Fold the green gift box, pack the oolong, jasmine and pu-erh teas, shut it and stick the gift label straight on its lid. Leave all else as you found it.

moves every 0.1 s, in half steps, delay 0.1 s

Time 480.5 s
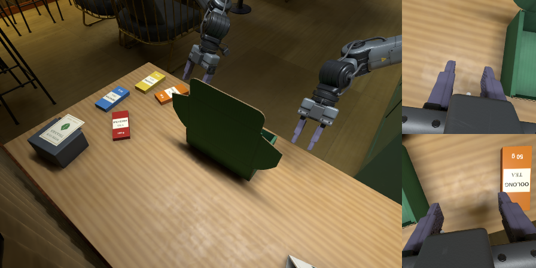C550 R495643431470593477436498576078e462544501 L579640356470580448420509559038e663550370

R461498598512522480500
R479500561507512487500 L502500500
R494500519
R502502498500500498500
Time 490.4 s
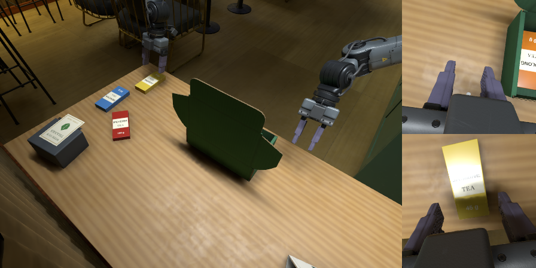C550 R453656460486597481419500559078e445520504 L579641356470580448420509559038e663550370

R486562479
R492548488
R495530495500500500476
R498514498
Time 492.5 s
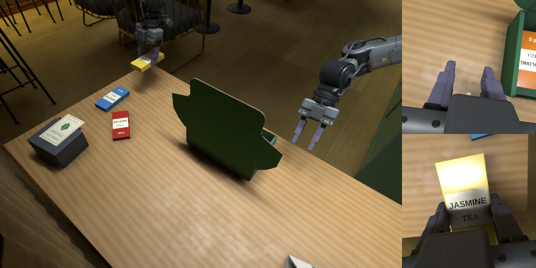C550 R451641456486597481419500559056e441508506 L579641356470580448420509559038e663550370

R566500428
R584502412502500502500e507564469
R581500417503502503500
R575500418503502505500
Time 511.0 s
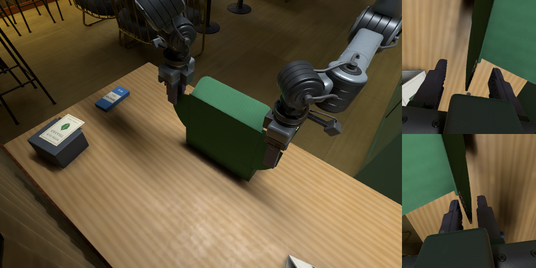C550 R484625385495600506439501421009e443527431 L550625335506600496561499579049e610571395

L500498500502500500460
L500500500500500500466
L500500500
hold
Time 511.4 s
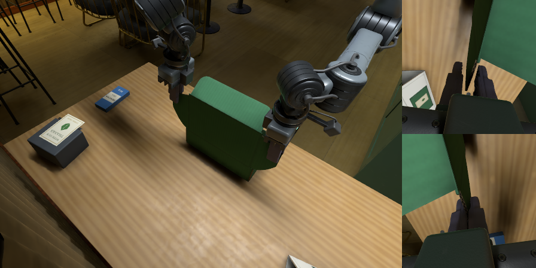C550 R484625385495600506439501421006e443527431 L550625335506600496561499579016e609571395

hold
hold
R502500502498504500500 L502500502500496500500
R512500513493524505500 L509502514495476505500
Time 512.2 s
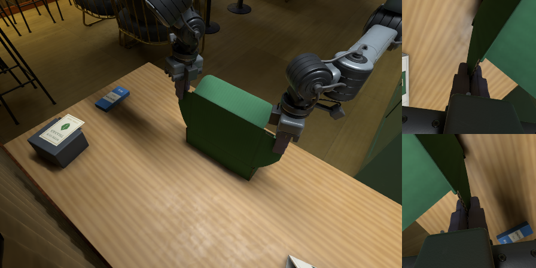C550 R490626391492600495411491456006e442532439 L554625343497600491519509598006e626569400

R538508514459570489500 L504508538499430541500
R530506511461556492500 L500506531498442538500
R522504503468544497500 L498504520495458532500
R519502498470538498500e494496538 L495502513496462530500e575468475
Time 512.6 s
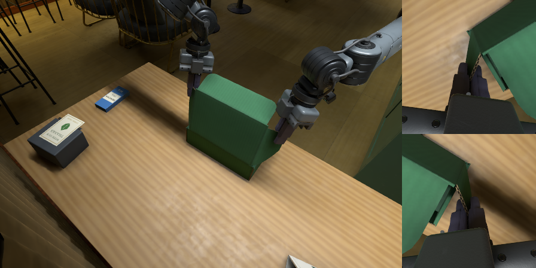C550 R497627393490596472401489499006e442536456 L555627350476596484475510596007e646563402

R516500499470540498500e489484496 L492502517494458529500
R519500496469542500500e494482443 L492502517492456527500e547476483
R518502492471544502500e511486392 L491502514490456527500e514488530
R514502493472544504500e531492364 L491504514488460526500e488494573
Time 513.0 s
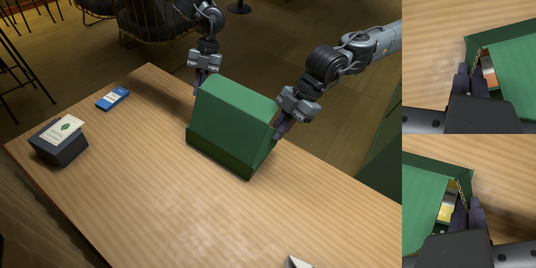C550 R502628393480588457405494531006e441532446 L553627353463588470445506583006e655558402

R509502496474536505500 L491504514489464524500e479496579
R505502495481528504500 L494502511490472518500
R508504493487522503500e539498431 L495502503493480513500
R505502495489520504500e532496446 L495502503494482511500
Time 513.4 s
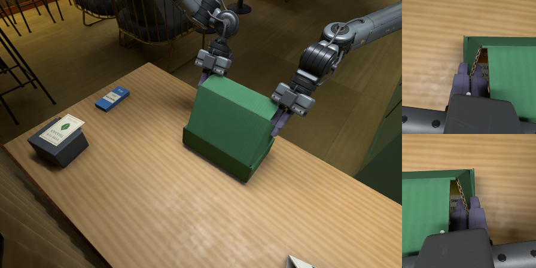C550 R504629393468580449414498550006e451530421 L552628356459580456429502570006e652557414

R506500493489522506500 L495500505492480510500
R506502499491524506500 L494502511492478510500
R503514523496524511500 L487504522492480507500
R500524539499522514500 L480506526491482506500
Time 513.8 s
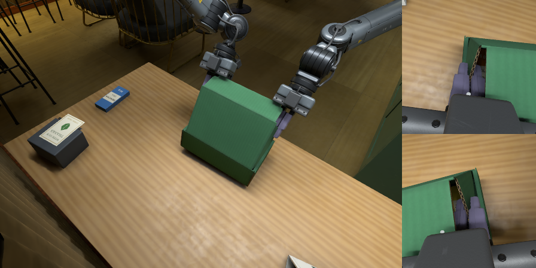C550 R507624383462571441422510562005e459528410 L553628355457575450420494559007e652556417

R498548575506514522500 L486516528476486505500
R507534553490508520500e546556514 L498524526473490511500
R516526522479504522500e557558512 L512522513472492515500
R517528514475504523500e567570522 L518530512469496520500
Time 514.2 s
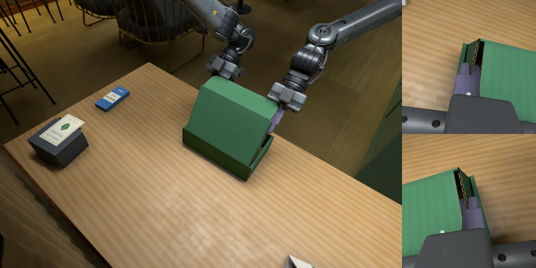C550 R508632393449560438425504566002e469540412 L552632360454560435416496555002e649555423

R513526517481502521500e556560526 L518542520464500523500
R508512512 L515532517472502516500
L507514508486500507500
R500502502507504495500
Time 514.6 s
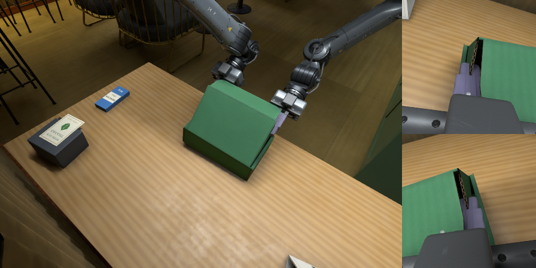C550 R509635395444546432424503565002e478548414 L555637363447542426418495557002e647556423

L500506502
hold
hold
R500502502507504495522
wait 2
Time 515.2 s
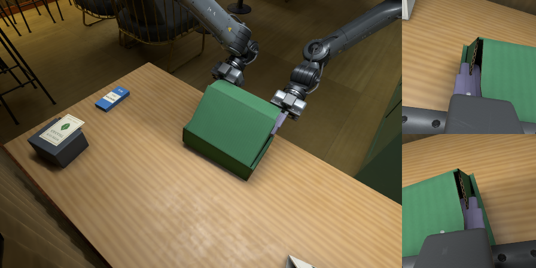C550 R509635395444547432424504565002e478548414 L555637363447542426418495556002e646556423

hold
hold
hold
R502498500
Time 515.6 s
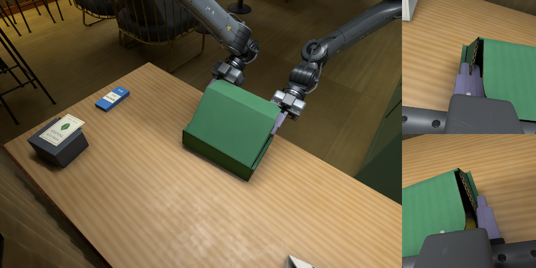C550 R509635396444549434425503566024e476548415 L555638363448541425417496556002e645557424

R503496503503500503500
R510492512507496508500
R525478534510492510500
R526474553516486514476
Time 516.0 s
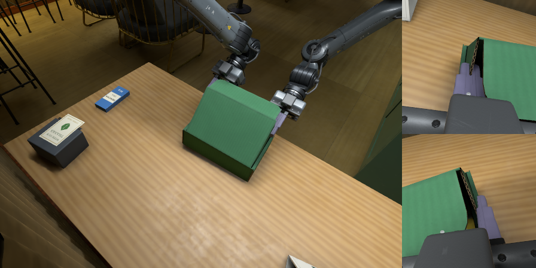C550 R511634397443549434424498565024e476549417 L555638363448541425417497556002e646557424

R492486558530474523500
R456500554541464529500e452486523
R443504547547460530500e446480525
R449502536549460531500e446478523 L500504500500500502500
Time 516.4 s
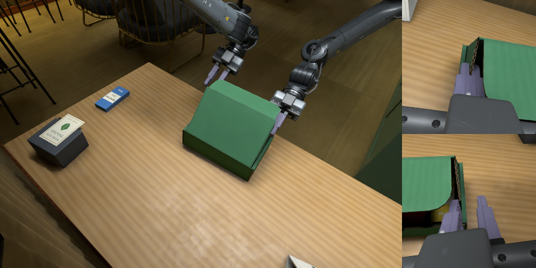C550 R506631411449557436414465537005e468547422 L555638364448540425417497556002e645557424

R462500516549462529500e449474520 L504512501494500507500
R470498498551464527500 L505518503490500510500
R474498486554466526500 L503520505488500510500
R477496485554466526500 L503520505488500510500
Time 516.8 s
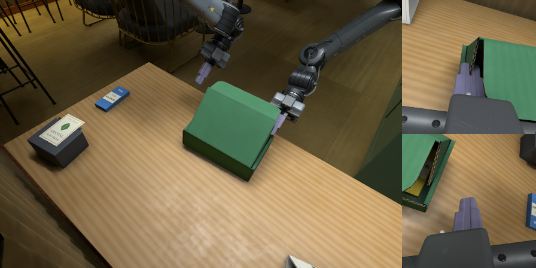C550 R499631412452569445418443499000e457542427 L556640364446532422417497556002e641559424

R479496485552466525500 L503520505488500510500
R479496481553464521500 L503516503490500508500
R482494470553460509500 L502510502
R489496455552460495500e487502542 L500504500
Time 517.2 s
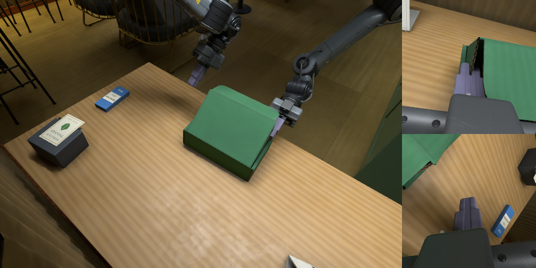C550 R494630407454582466437443448000e450542442 L556643365444520420418498557002e634561424

R498496442550460484500e503508513
R511498437544466477500e506502483
R535504422522482466500e493484474
R560510409503496458500e494482472
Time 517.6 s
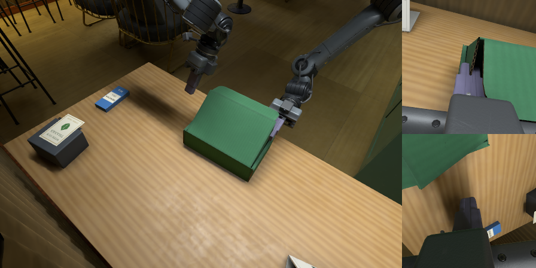C550 R495630395473595483446471421000e450541441 L556643365444520420418497557002e634561424

R573514407500500463500e518502455
R581520409503498474500e547518432
R584524412510496484500e569520417
R573522428510496490500
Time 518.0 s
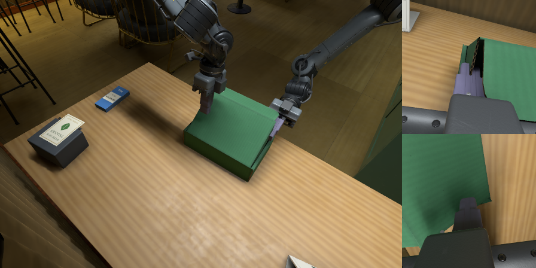C550 R511634375496599486442487420000e459544427 L556643365444520420418498557002e634561424

R541512462
R510504492
hold
R500498500500500500500
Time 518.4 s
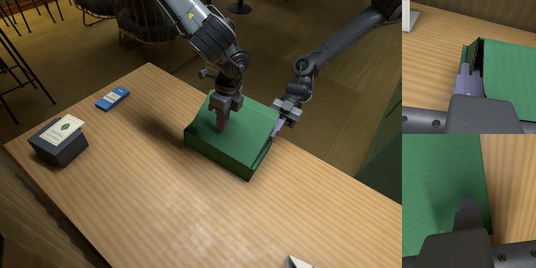C550 R519636368499599490443491418000e464545422 L556643365444520420418498557002e634561424

hold
R500500500
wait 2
R500500502
hold
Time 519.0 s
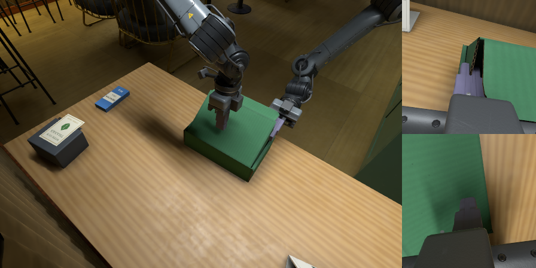C550 R519636368500599490443491418000e464545422 L556643365444520420418498557002e634561424

hold
R509508506497498503500
R518516510493498505500
R516518512
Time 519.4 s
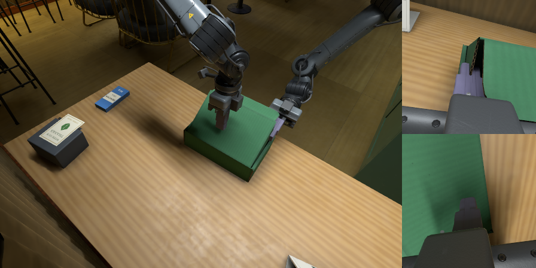C550 R520637369498599488444489418000e465546423 L556643365444520420418498557002e634561424

R507514508 L500502500504500501522
R503508505
hold
hold
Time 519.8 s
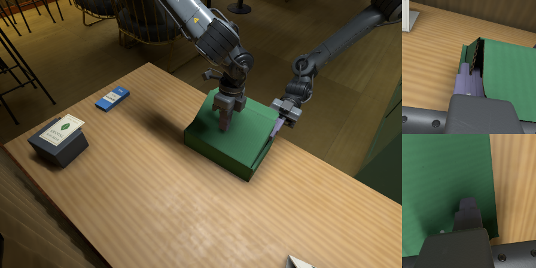C550 R521639370497599487444488418000e466547423 L556643365444520420418498557002e634561424

L500502500
hold
hold
L503498505
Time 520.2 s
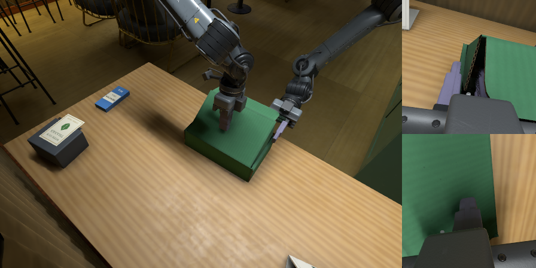C550 R522639370497599487444488418000e466547423 L556644365444521420418496557024e634561424

L508496512
L526494532
L548492545501500496476
L569488521510504473500
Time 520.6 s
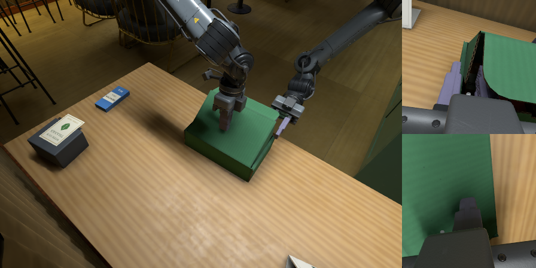C550 R522639370497599487444488418000e466547423 L562643372444523420418497557024e638558427

L574482487519510451500
L555472481517520440500
L526462495509528440500
R500506502 L509456504502534443500
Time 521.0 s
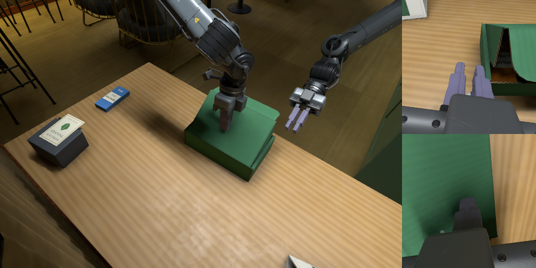C550 R522639370498599487444488418000e466547423 L574635370451556433435527571000e662547420

R501508504 L503456505502536443500
R501508504 L499458506502536443500
R502508502 L493464513500538445500
L478478526496544450500
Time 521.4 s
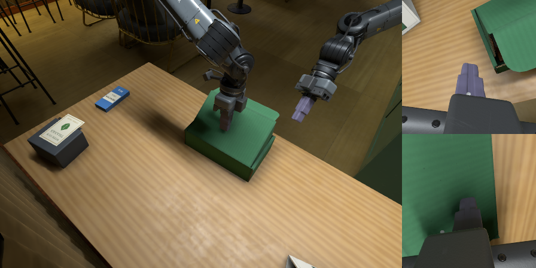C550 R522640371498599487444488418000e466547424 L574627372460574445468545584000e669544415

R500504502 L460492534496550454500
L451500539495552456500
L448502544495552458500
L442510551495548464500
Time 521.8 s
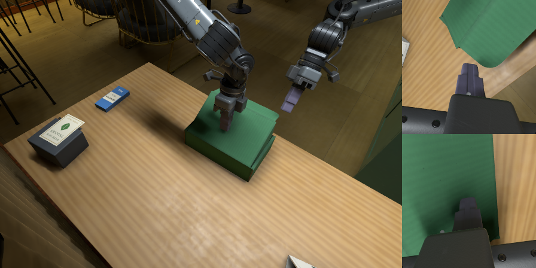C550 R522641371498599487444488418000e466547424 L562626382469585458524550583000e659551418

L435518556498540469500
L427528562501532476500
L427532566502524482500
L454520541502514490500
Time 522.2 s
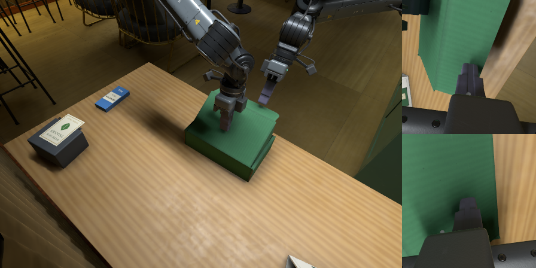C550 R522641371498599487444488418000e466547424 L548632394474590464548544576000e640558425

L485506513501504496500
hold
hold
hold
hold
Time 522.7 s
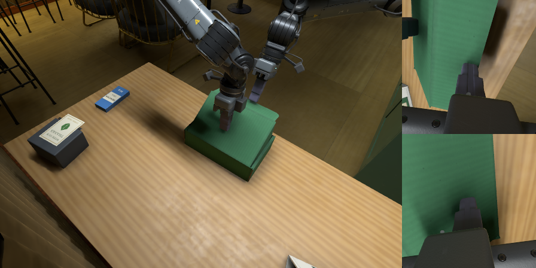C550 R522641371497599487444488418000e466547424 L546633395475590465550543575000e637559426

L502500500
hold
L502500500
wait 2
R500504500 L499518496
R500504500500502500500 L494536489500502502500
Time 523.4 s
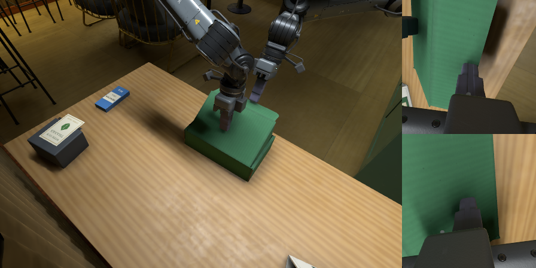C550 R522641371497599487444488418000e466547424 L546634395475590465550543575000e638559425

L486538479493502505500
L480534469488500508500
L475528464485500511500
L473520462483500513500
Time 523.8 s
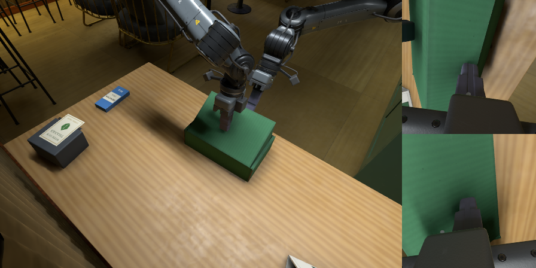C550 R522641371497599487443488419000e466547424 L542642389470586458548551571000e636562421

R502508502 L483516474488500508500
R505512505 L492516490495500503500
R505518507 L500514502
R506520509 L504512509
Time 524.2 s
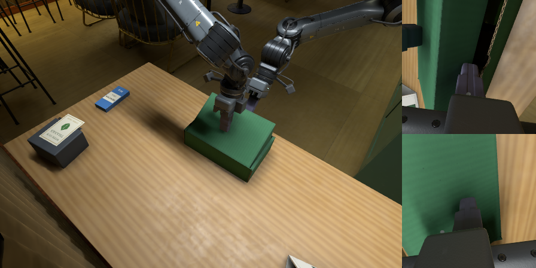C550 R523642371497599487443487419000e467548424 L541646387467583454546556568000e634563419

R506524509 L508510512
R504528509 L511504517
R505528507 L521488525
R503528505 L530472531
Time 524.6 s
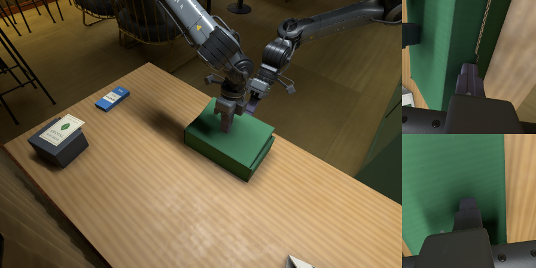C550 R524647373497599487443488419000e468549425 L544646391467582454546557568000e636561421

R502526502 L524480523
R500524502
R500518500 L500500500
R500512500
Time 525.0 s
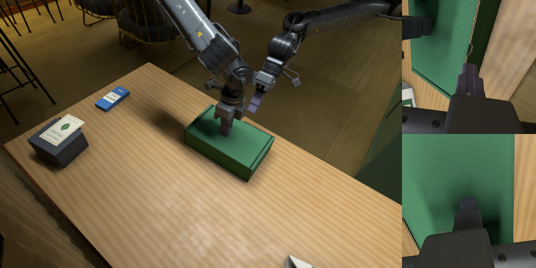C550 R524651373497599487443488419000e469550425 L546644393467582454546557568000e639560422

hold
hold
R493482505498500500524
R483452511498500502500e467484509
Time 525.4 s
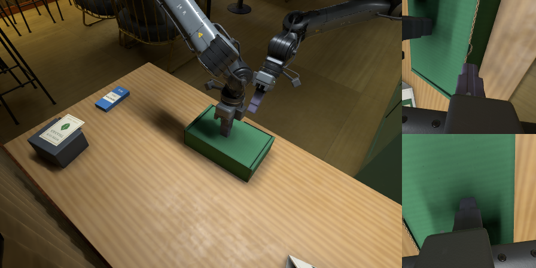C550 R524649374497599487443488419000e468550425 L547644393467582454546557568000e639560422

R453436521490502510500
R423436533481504521500 L502496492502500498500
R405444543478504524500 L509478465510502492500
R397454539479502520500e419444552 L517460432519504488500
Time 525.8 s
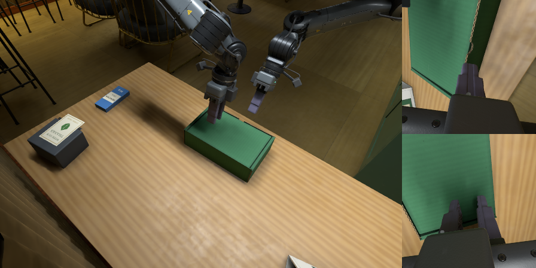C550 R509636381485596476444471422024e454543434 L548642391469585457548553570000e641560421

R388472527485498515500e417426542 L504462413524504485500
R381490520488496510500e426418539 L484476413526502483500
R375500520490496508500e436418542 L461492416528502485500
R377502519491496506500e448426542 L450502418530502486500
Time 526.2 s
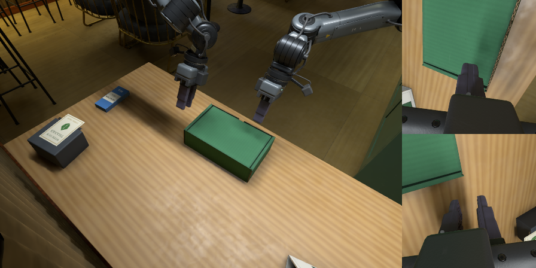C550 R483632386477591466449459425024e438526443 L545636372478594475555533577000e636564412

R380502517489496506500e461448565 L449504415530502484500
R378500517489494506500e474472593 L449502422528500485500
R377502519489494506500e484478586 L468500456518500492500
R380502517488496508500e490480576 L492500488
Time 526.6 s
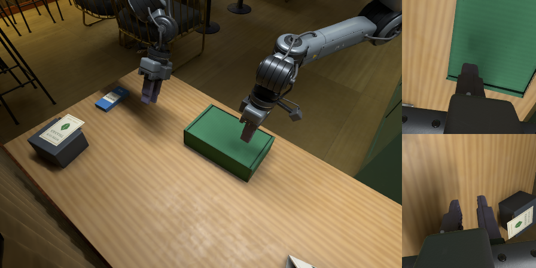C550 R452632390474586457454449427024e431517460 L534637356488599495558511581000e616570405

R384502518488496508500e495482562 L504502501
R381502520489494506500e496480546
R376500516489494506500e497482532
R378500517488496508500e499488524
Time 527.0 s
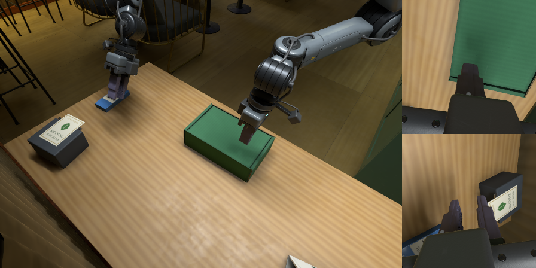C550 R428633394472581449459442429024e430513471 L535637356488599495558512581000e616569405

R381502520490496508500e499494514
R390502517491496506500
R430498510
hold
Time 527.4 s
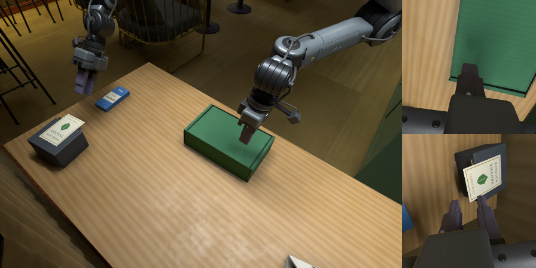C550 R406633397470577443464436432024e430513473 L535637356488599494558512581000e616570405

hold
hold
R500500500
hold
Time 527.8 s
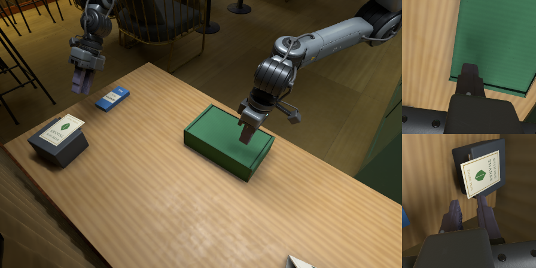C550 R406633397470577443464436432024e430513473 L535637356488599494558512581000e616570405

hold
L498500502
hold
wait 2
R489528483479500512500
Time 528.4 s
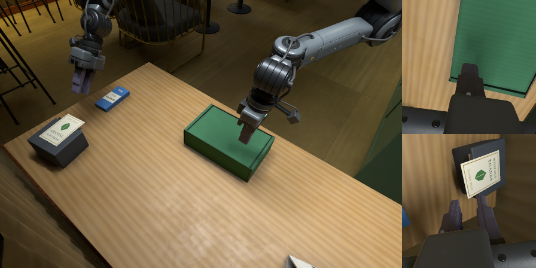C550 R406633397470577443464436432024e430513473 L535637356488599494558512581000e616570405

R483554466459500522500
R492562461459500522500 L504500499
R486556460468500518500e579624456
R480546461481500510500
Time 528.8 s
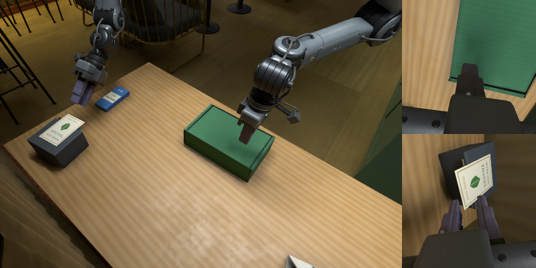C550 R403643390461556427474417451024e443537463 L535637356488599494558512581000e616570405

R482536468493502505500
R485522472498502502476
hold
hold
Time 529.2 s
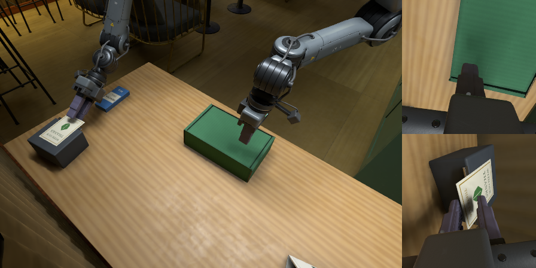C550 R400650383459550423476413456024e452547457 L535637356488599494558512581000e616570405

hold
hold
hold
hold
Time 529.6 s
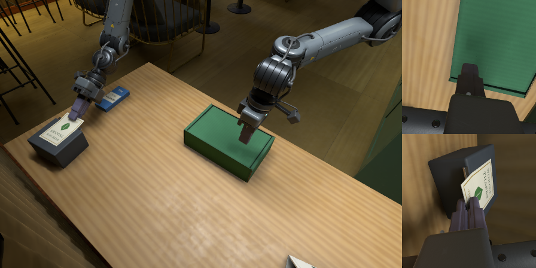C550 R399649383459549423477413457002e451547457 L535637356488599494558512581000e616569405

hold
R503510503
R506500509
R510484519
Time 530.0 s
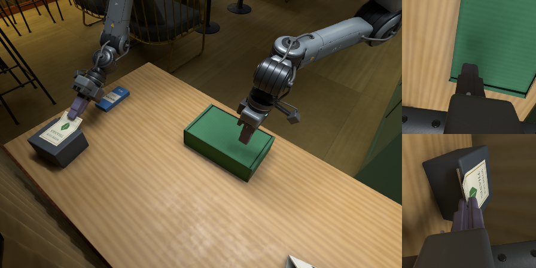C550 R399648383458548423477412458000e450546458 L534637356488599494558512581000e616570405

R518456532
R518430539
R526416551
R528430549e465428560
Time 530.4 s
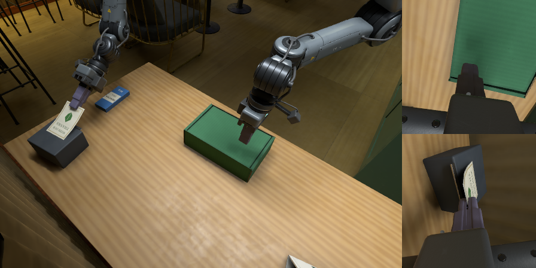C550 R403636391459550424476413456000e438529472 L534637356488599494558512581000e616570405

R516464528
hold
hold
hold
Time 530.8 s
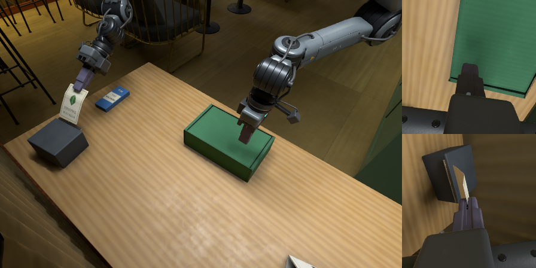C550 R406629396459550424476413456000e436525475 L535637356488599494558512581000e616569405

R551500503
R602500503500504500500
R622502504500506500500
R618500503e516530493
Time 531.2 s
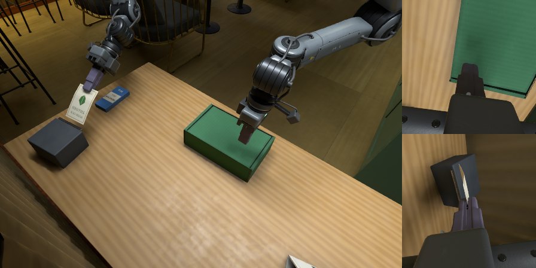C550 R421629396458550425475414456000e438527477 L535637356488599494558512581000e616569405

R616498502498504500500e519536486
R616498500498506500500e526546485
R618502503500506500500
R618500503e549562500
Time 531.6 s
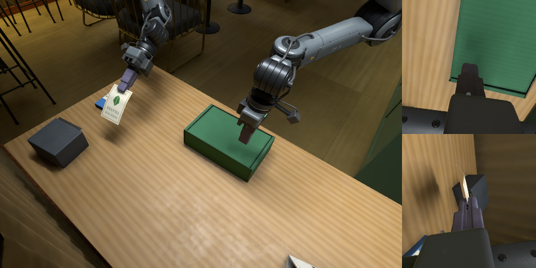C550 R447629397455550426474413457000e443537474 L535637356488599494558512581000e616570405

R618500503500504500500e567570522
R618500503500506500500e584574536
R618500503e596572541
R618500503498504502500e606566541
